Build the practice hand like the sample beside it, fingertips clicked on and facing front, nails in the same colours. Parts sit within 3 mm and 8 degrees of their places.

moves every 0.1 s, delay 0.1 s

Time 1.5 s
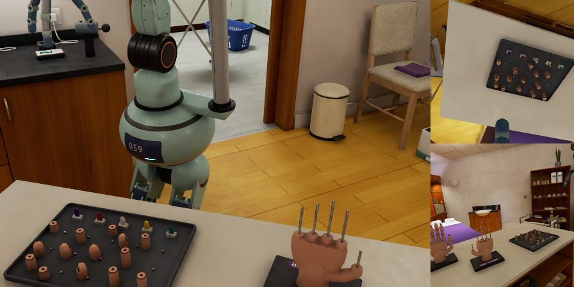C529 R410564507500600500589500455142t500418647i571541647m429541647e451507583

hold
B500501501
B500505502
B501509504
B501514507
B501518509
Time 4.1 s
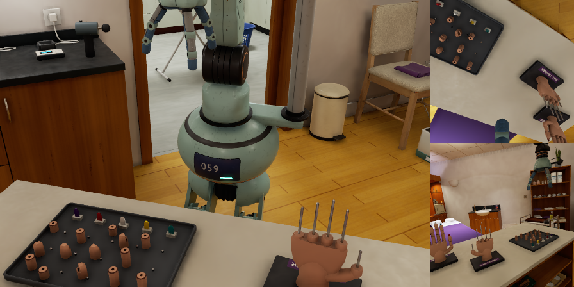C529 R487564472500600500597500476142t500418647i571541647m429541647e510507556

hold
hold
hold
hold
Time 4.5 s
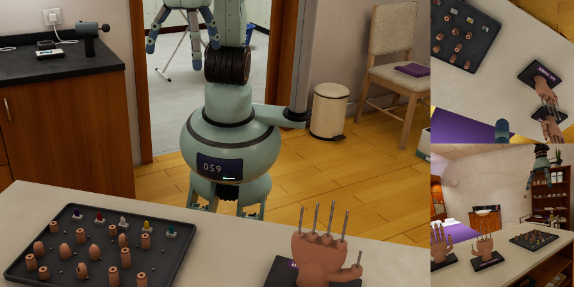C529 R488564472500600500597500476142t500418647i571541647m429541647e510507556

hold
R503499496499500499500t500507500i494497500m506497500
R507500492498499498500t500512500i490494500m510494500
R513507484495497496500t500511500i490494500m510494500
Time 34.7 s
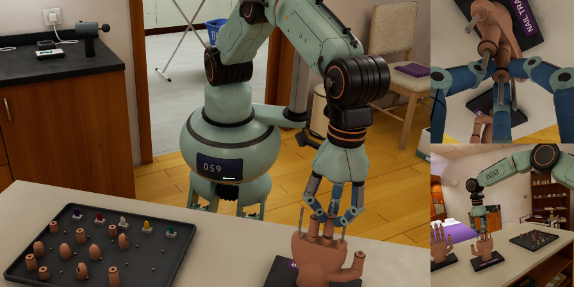C529 R554618408498600499599502514016t500483647i513508646m486508647e529542490

R499500499t500496500i504502500m496502500
R499500498t500494500i506503500m494503500
R499498498t500494500i506503500m495503500
R500492499i504502500
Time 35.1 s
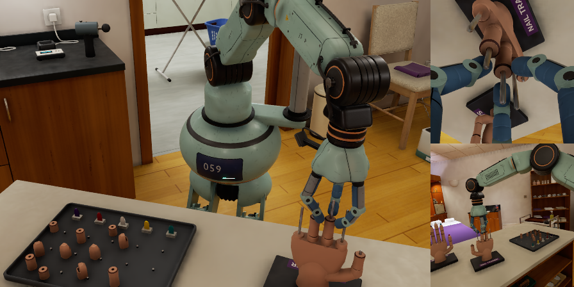C529 R554617407498600499599502514028t500477647i519511646m481510647e529542490

R499484500t500499500
R492475500
R483470500
R468474501501499500500
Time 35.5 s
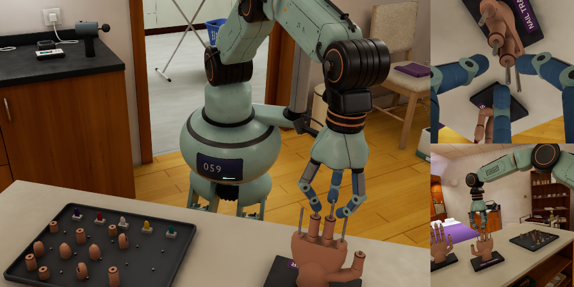C529 R550608407498600499599502513030t500477646i520512646m480511647e527540491

R455484502
R447495502500499500500
R445504503500498500500
R445510503
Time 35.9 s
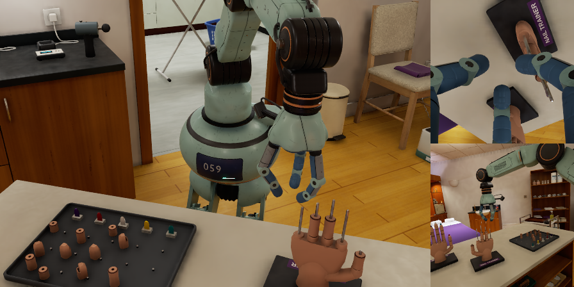C529 R529605408499600499599501516030t500477646i520512646m480511647e517535494

R446514502500499500500i500500501
R446516502500499500500
R446519503
R447521503500499500500
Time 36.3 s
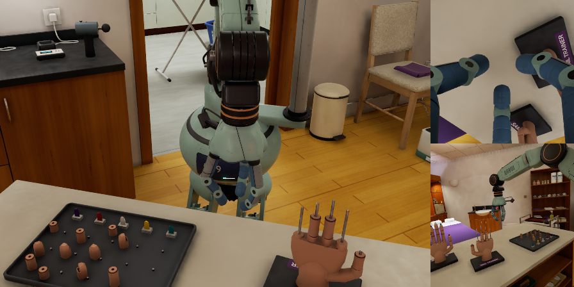C529 R506611409500600499598500517030t500477647i520512647m480511647e508534495

R448522503
R450524503501499501500
R450525502501498501500
R451527502
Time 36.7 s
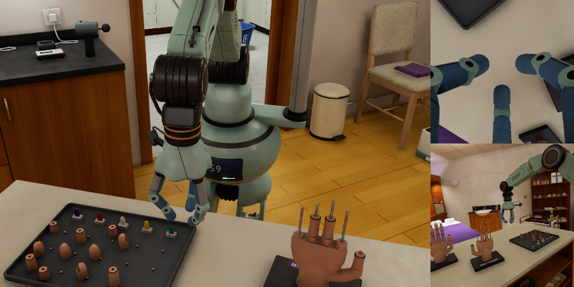C529 R483622410500600501598500520030t500477647i520512647m480511647e498538492

R452528502499499500500
R453531503500499500500
R455532502500499500500
R460534502
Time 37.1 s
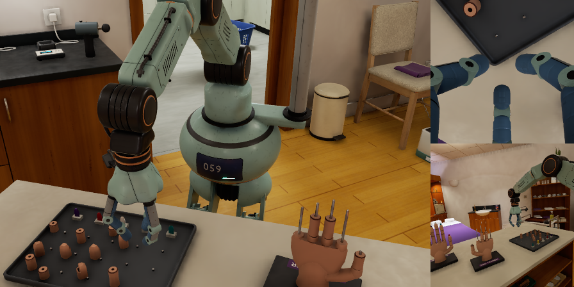C529 R463635411501600501598499521030t500477647i520512647m480511647e488545489

R466534501500499501500
R479527501
R490518500
R497509501
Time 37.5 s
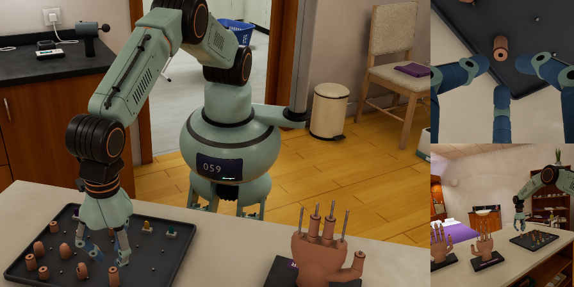C529 R453647411500600501598500522030t500477647i520512647m480511647e483553485

hold
hold
hold
R501505499500499500500
R501511500500499499500
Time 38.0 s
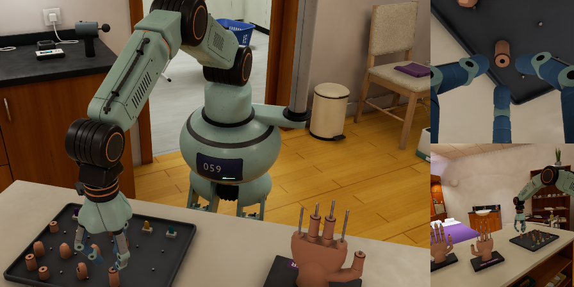C529 R453648411500600501598500522030t500477647i520512647m480511647e483553485

R500513500
R500512500
R500511500
R500509500
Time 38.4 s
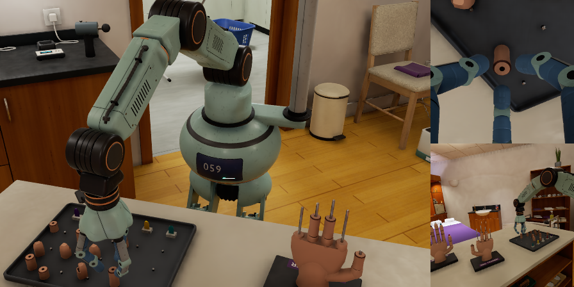C529 R453653411501600501597499523030t500477647i520512647m480511647e482555484

R500505500
R500502500
hold
hold
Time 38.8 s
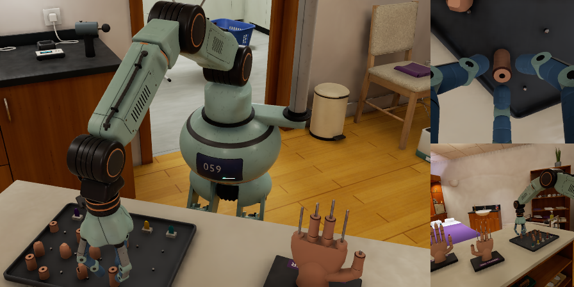C529 R453655411501600501597499523030t500477647i520512647m480511647e482556484

Rt500505500i495497500m505498500
hold
Rt500505500i495497500
Rt500505500i495497499m505497500
Rt500505500i495497499m504497500
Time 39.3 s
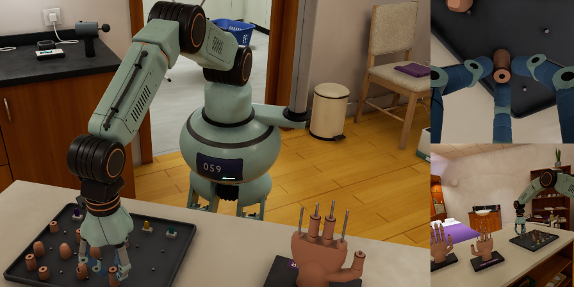C529 R453655411501600501597499523020t500482647i515509647m485509647e482556484

Rt500505500i495497500m504497500
Rt500502499i497498498m503498498
Rt500506497i491495495m508495495
Rt500510494i487492491m513492491
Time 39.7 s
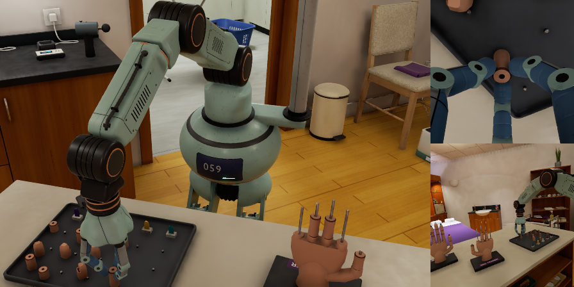C529 R453655411501600501597499523015t500484647i513508647m487508647e482556484

Rt500511494i487492492m514492492
R500499500m513493493
R500493500
R501486500
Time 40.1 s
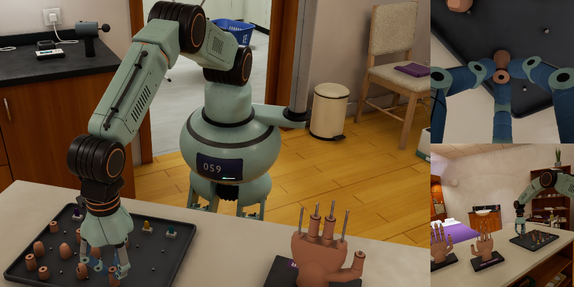C529 R453654411501600501597499523013t500485646i512507646m488508646e482556484

R506475499500499500500m512492493
R514465499500497500500
R524460498500496500500
R533460498500495500500
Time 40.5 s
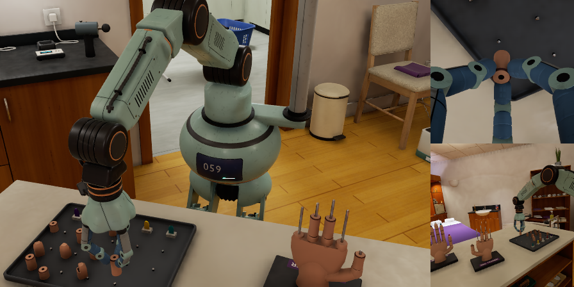C529 R457642411501600500597499526013t500485646i512507646m488508646e486548487

R539463498500495500500
R542466498500495500500
R544468497500494500500
R545470497501494500500
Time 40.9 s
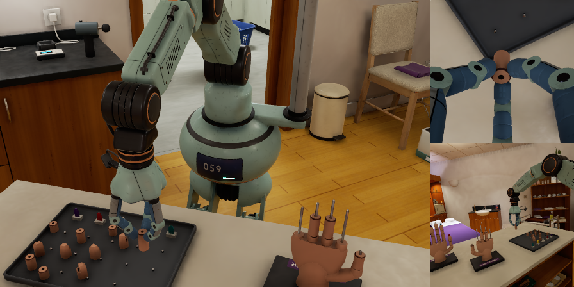C529 R474627410500600500594500533013t500485646i512507646m488508646e495540491

R546472497501495499500
R547474497500495499500
R548475496500495500500
R548476496500494500500
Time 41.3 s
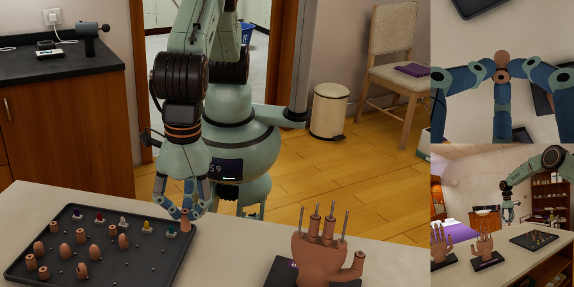C529 R494615409500600500591500540013t500485646i512507646m488508646e504536494

R549477496500494499500
R550478497500495499500
R550480497500495500500
R551481497500494500500
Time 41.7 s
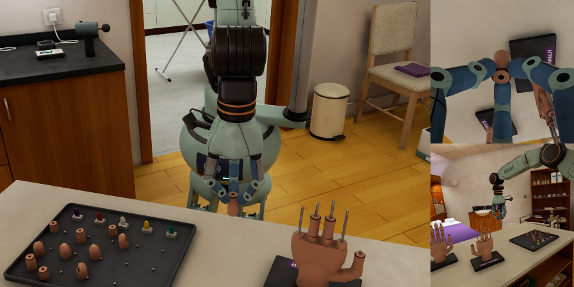C529 R516605408500600500588500548013t500485646i512507646m488508646e513535494

R551482497500494499500
R552483497500495499500
R552486496501495500500
R551489496500495500500
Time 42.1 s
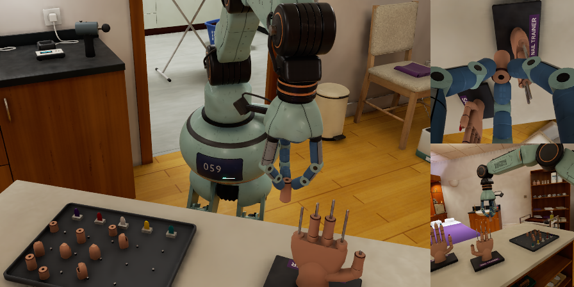C529 R541596407500600500583500556013t500485646i512507646m488508646e523539491

R549494497500495499500i489492493m511492493
R543499498500496499500
R530506498500497500500
R515509499
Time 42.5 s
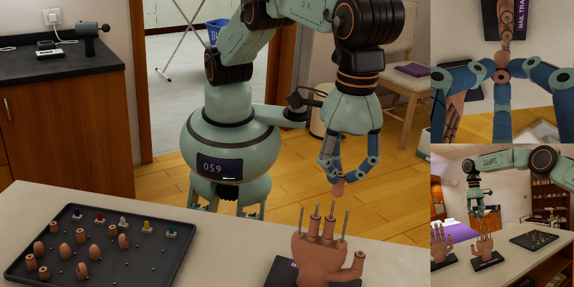C529 R558595406500600500580500560013t500485646i512507646m487507646e532547487

R504506499
R500502500500500499500
hold
hold
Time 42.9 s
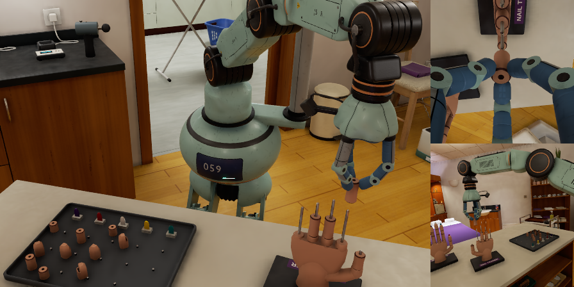C529 R560597406500600500579500561013t500485646i512507646m487507646e533547487

R500504501499500501500
R500509501498499502500
R500513501
R500516501499500501500
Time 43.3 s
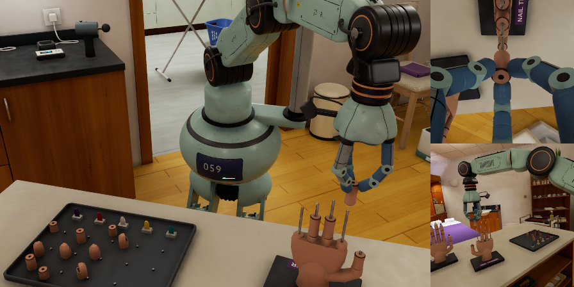C529 R560600406498600499579502562013t500485646i512507646m487507646e533545488

R500522500
R500529500
R500533500
R500533500
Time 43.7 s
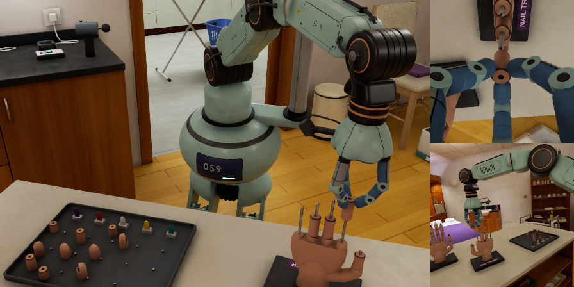C529 R560611406498600498579503561013t500485646i512507646m487507646e533545488

R500525501
R500515501t500512494i489492494m510492494
R500507500
hold
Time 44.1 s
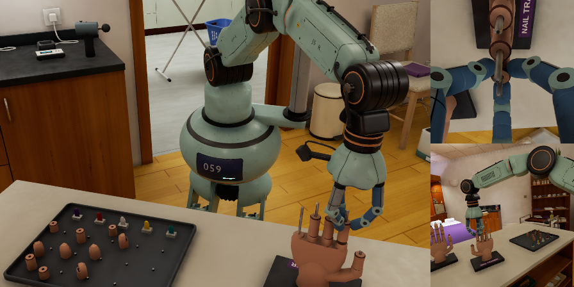C529 R560620406498600498579503561014t500485646i512507646m487507646e533546488

hold
hold
Rt500509496i492494496m508494496
R500498500t500503499i497498499m503498499
R500492500t500499500i501500500m499500500
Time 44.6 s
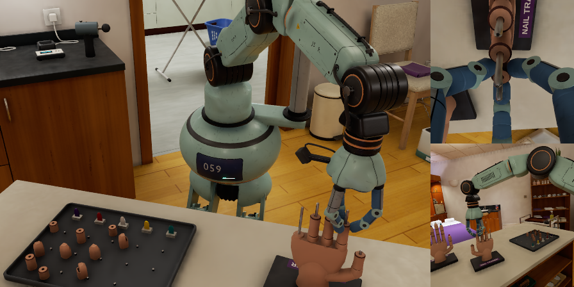C529 R560620406498600498579503561014t500485646i513507646m487507646e533546488

R500483500t500497500i503501500m497501500
R500471500t500495499i504502499m496502499
R499463500t500494500i507504500m494504500
R495466502i505503500m496503500
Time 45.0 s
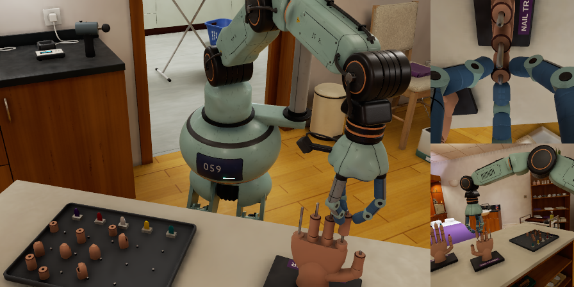C529 R560609406498600498579503561024t500479646i517509646m483509646e532544489

R489475505
R474486510i501501500
R459494515501501500500
R450502519
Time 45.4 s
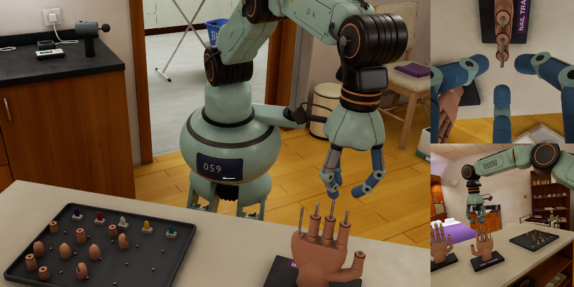C529 R549602410498600498579503561030t500477647i520511646m481511646e526537494

R448507520500501500500
R448510520500501500500
R449512520501501500500
R449515520501501500500
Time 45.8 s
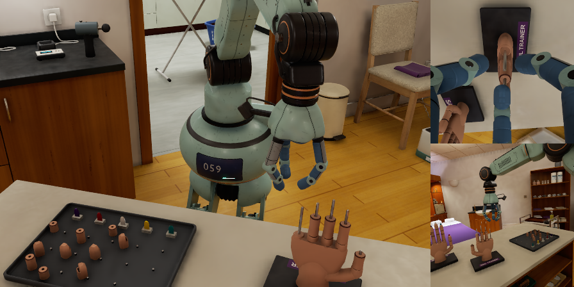C529 R527606418499600499580502560030t500477647i520511646m481511646e516527503

R449516520
R450516520500501500500
R450517519
R450519519501502500500
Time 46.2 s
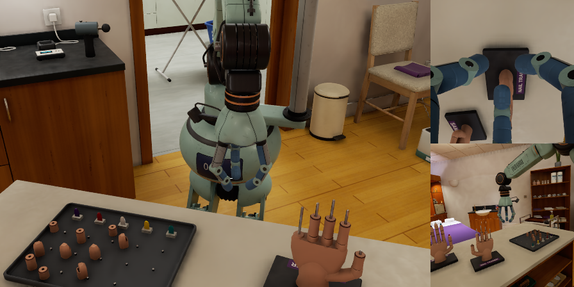C529 R508612426500600499581501559030t500477647i520511646m481511646e507523509

R451520519
R451520519
R451521519500501501500
R452522519
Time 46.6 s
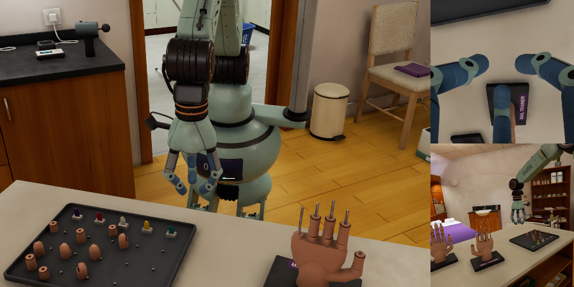C529 R483622435500600499582500557030t500477647i520511646m481511646e500522511

R452524519
R453525518501501500500
R454527518
R456529517500501501500
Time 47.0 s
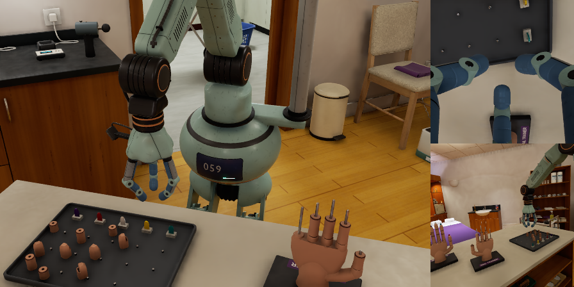C529 R465632442501600500582499557030t500477647i520511646m481511646e492525510

R458531517500501501500
R462534515
R468535512500501500500
R480528507
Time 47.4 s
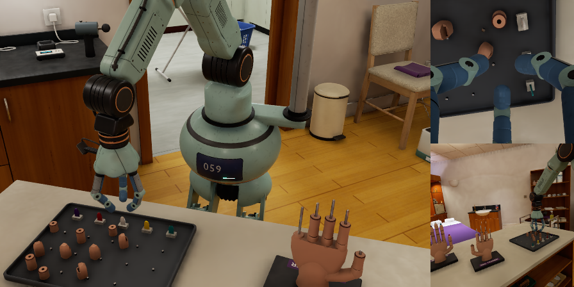C529 R446648449501600500583499555030t500477647i520511646m481511646e482531506

R492519503500501501500
R498510501
hold
hold
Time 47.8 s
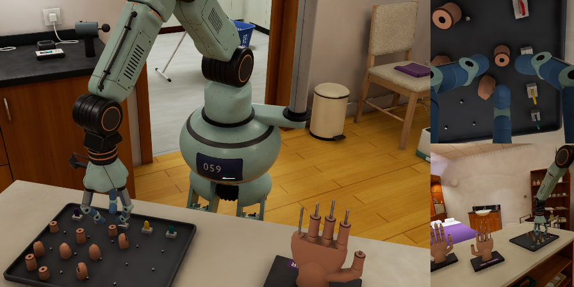C529 R444653449500600500584500555030t500477647i520511646m481511646e480533504

R500505501
R500510501
R500513500501500500500
R500513500
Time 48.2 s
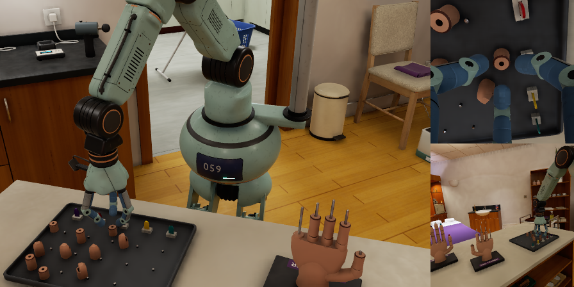C529 R444656450500600500584500555030t500477647i520511646m481511646e479535502

R500511500
R500509500
R500505500
hold
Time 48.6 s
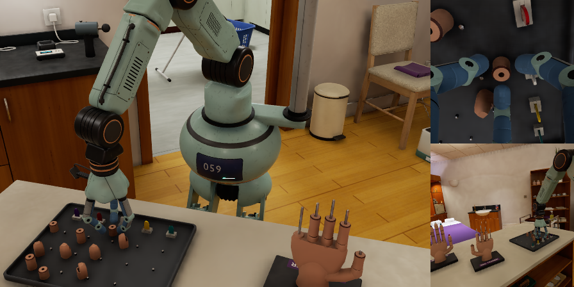C529 R444660450500600501584499555030t500477647i520511646m481511646e478537501

hold
Rt500505500i496498500m503498500
hold
Rt500505500m504498500
Rt500505500i496498500m504498500
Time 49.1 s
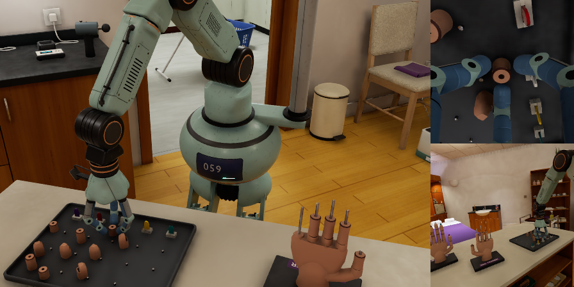C529 R444660450500600501584499555023t500481647i517510646m483510646e478537501

Rt500505500i496498500m504498500
Rt500505500i496498500m504498500
Rt500501500i498499500m499500500
Rt500504497i495497497m505497497
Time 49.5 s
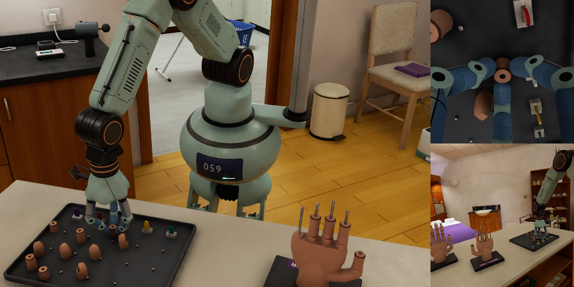C529 R444660450500600501584499555016t500485647i514508647m486509647e478537501

Rt500508495i490494494m510494494
Rt500510495i489493493m512493493
R500499500t500507497i492495496m509495496
R500494500
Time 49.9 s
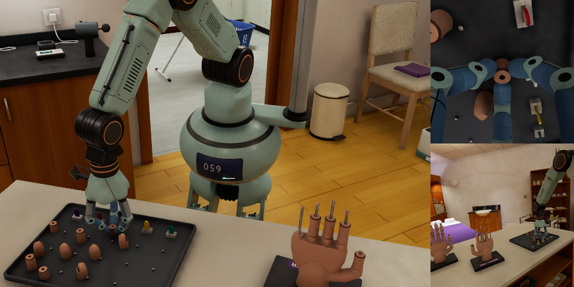C529 R444660450500600501584499555014t500486646i513508646m487508645e478537501

R501486499
R507474497
R515465494
R525461490
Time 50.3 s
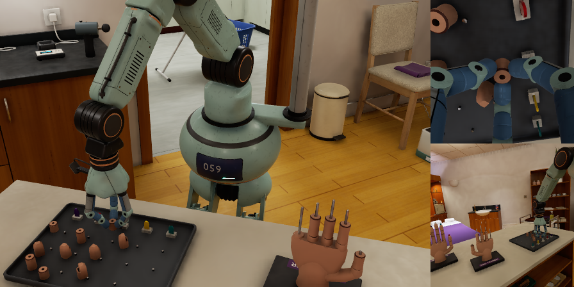C529 R446652449500600501584500555014t500485646i513508646m487508646e482532505

R534462487
R539465485t500509496i491494495m509494495
R542468483500501499500t500510496i490493494m511493494
R543471483t500511495i488492493m512492493
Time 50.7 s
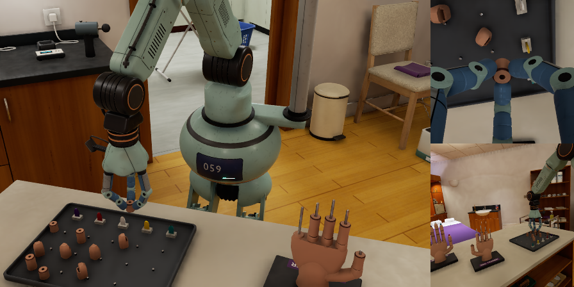C529 R461636443500600501584500554014t500486646i513508646m487508646e492525509

R545473482t500510495
R545475482
R546476482500501499500
R547476482
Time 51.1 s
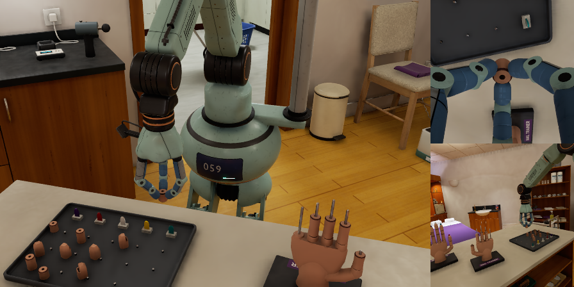C529 R481624436500600501584500554014t500486646i513508646m487508646e500523510

R546478482
R547479481
R548480481500501500500
R548481481
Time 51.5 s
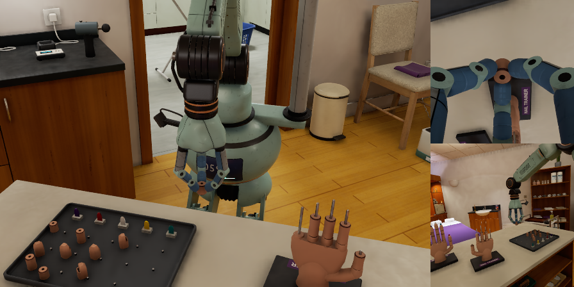C529 R504613427499600501585500552014t500486646i513508646m487508646e507523508

R548482481
R548483481
R549484481
R549485481500501499500
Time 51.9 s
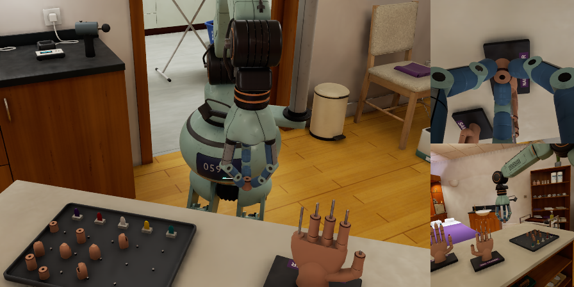C529 R522606420499600501585500552014t500486646i513508646m487508646e515527503

R550486481
R550489480
R550491480
R548495481499501499500
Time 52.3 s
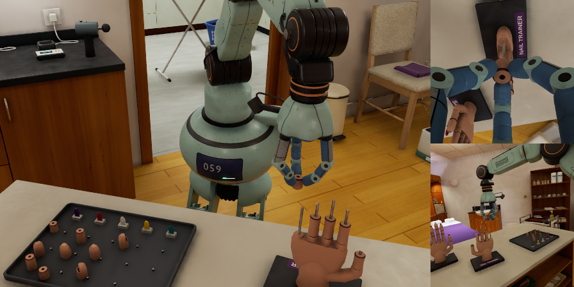C529 R544600412500600501586500551014t500486646i513508646m487508646e525537494

R542500484
R529506489
R515510494500500500500
R505507498
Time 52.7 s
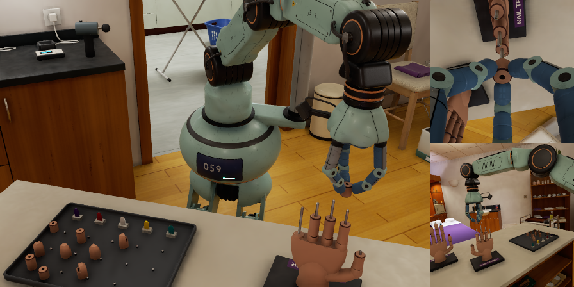C529 R560602406500600501586500550014t500486646i513508646m487508646e532546487

hold
hold
hold
R499505500499500500500
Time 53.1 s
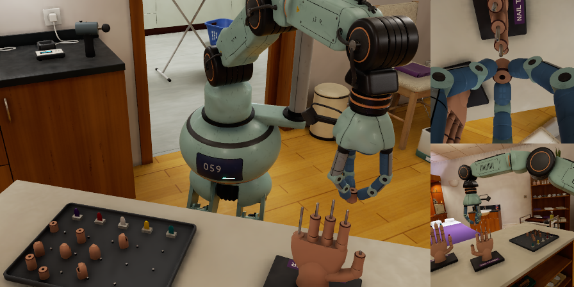C529 R560602406500600501586500550014t500486646i513508646m487508646e533547487

R498510500
R498512500499500501500
R499513499i489491493m511491493
R500516500
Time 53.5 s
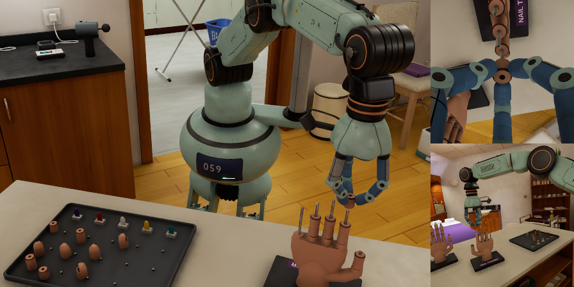C529 R560607406499600499586501550014t500486646i513508646m487508646e532545488

R500519500
R500516500
R500511500
R500506500
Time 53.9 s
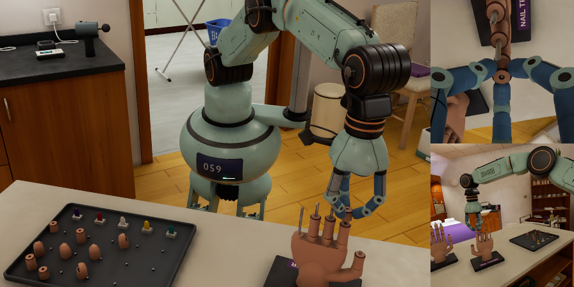C529 R560614405499600499586501550014t500486646i513507646m487507646e532546488

hold
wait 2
Rt500506497i495496497m506496497
R500498500t500501500i499500500m501500500
R500492500t500498500i502501500m498501500
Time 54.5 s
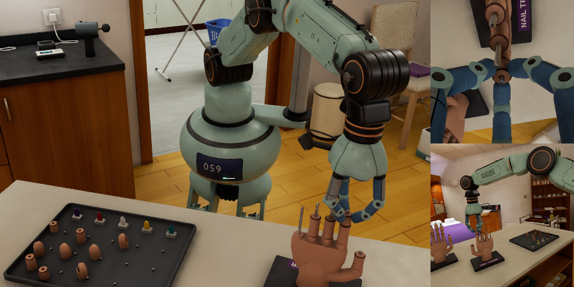C529 R560614405499600499586501550014t500485646i513507646m486507646e532546488

R498485500t500496500i503502500m496502500
R492477501t500493500i506503500m494503500
R483473501500501500500i506503500m494503500
R468476502500502500500t500496500i504502501m497502501
